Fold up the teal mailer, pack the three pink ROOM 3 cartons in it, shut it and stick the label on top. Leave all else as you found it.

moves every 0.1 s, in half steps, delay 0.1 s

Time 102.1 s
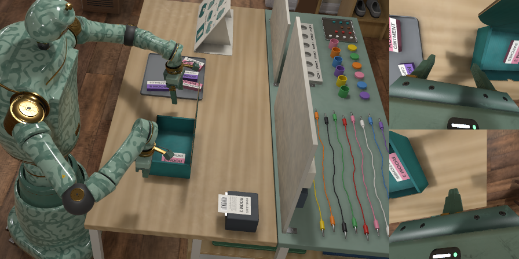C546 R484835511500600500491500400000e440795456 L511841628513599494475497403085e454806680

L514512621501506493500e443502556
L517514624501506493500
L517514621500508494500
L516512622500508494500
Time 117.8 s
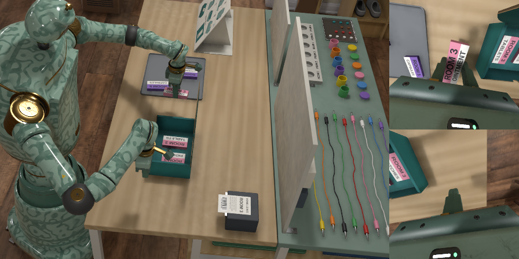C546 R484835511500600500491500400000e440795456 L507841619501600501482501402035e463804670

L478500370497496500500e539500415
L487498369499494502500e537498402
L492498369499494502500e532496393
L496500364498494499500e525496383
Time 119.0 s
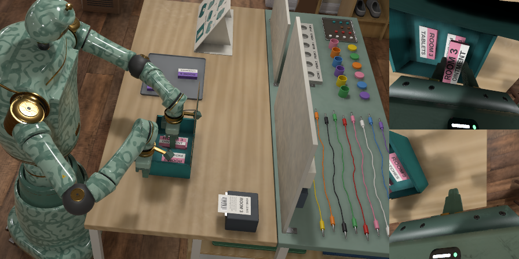C546 R484835512500600500491500400000e440795456 L507844559500600501490501400035e472802620

L500532500497498500500
L500562503
L502578504
L500576500
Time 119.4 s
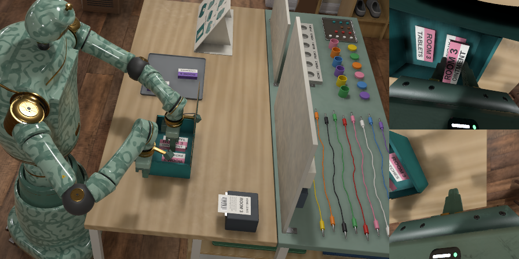C546 R484835511500600500491500400000e440795456 L507853559500600499491499400035e469808620

L498562499
L498544499
L500522500
hold
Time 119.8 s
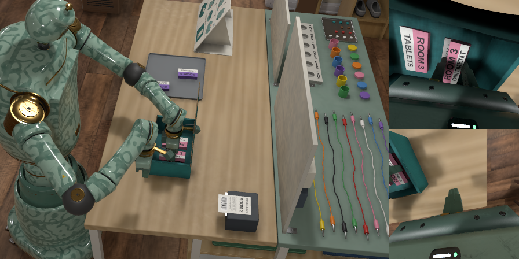C546 R484835511500600500491500400000e440795456 L507864559500600499491499400035e467812619

hold
hold
L500502503500500500509
hold
hold
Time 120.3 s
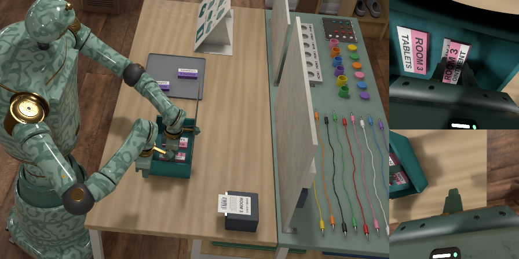C546 R484835511500600500491500400000e440795456 L507865559500600500491500400037e467812618

L500498500
L498480499
L500450500
L499428502
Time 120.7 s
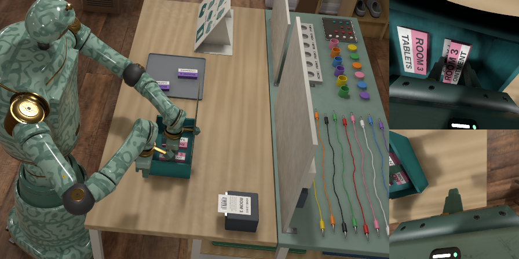C546 R484835511500600500491500400000e440795456 L508863559500600499491500400044e468811619

L499424502
L498416509503516497516
L499404523507542492500
L501398533511560488500
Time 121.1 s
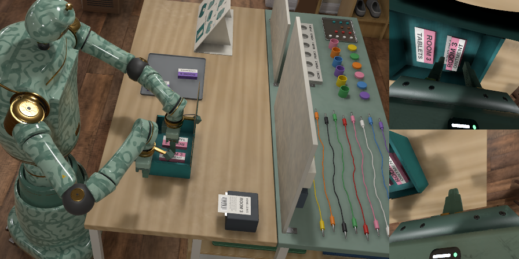C546 R484835511500600500491500400000e440795456 L508848559501600500487500401046e471805621

R499498502 L501394535512566486500
R507504522 L500396534513568488500e527418539
R523512562 L500398534513568488500e524410542
R533518593 L505402534513566488500e517414541
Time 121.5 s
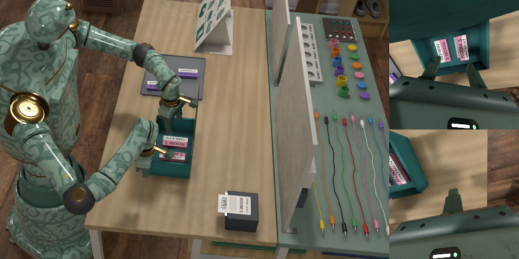C546 R485836515500600500491500400000e444796460 L508823567514599505439512421060e478787631

R537520604 L512406532512568489500e510424538
R535524594 L520408526511568488500e505436528
R528528580501502498500 L528412522512566486500e501450520
R518536558 L537416519512566486500e500458516
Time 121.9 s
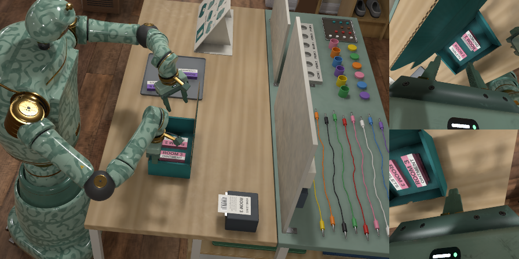C546 R492840533499600500491500400000e453799473 L510806573523597503413522455060e479775637

R508540531 L545418518512566486500e499462510
R501538511 L556432512511556488500e500480494
R499532502 L571456504507536492500
R500522500 L561482497503516497500
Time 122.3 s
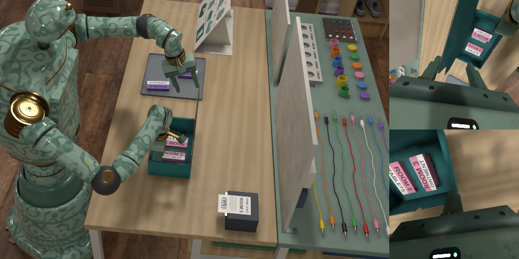C546 R494849541500600500490500400000e455806481 L522787576533594497406533504060e479768636

R500512500 L534498498
hold
hold
hold
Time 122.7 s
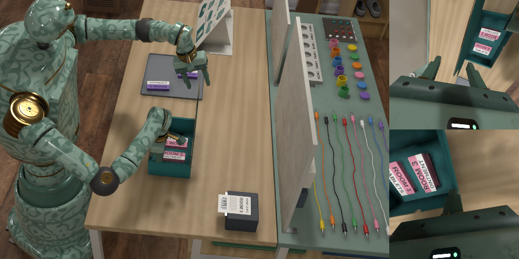C546 R494850541500600501490501400000e455806481 L528786576534594496406534508060e479769633

L500500500
L500504500
L503532497
L504562495501502498500
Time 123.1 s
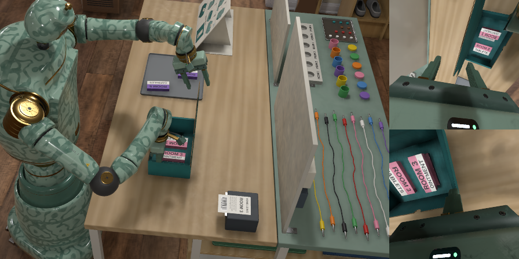C546 R494850541500600501490501400000e455806481 L528787576534594496406534508060e479769634

L505576497
L503572497500500500460e496560502
L497546497500500500460
L492518501500500500460
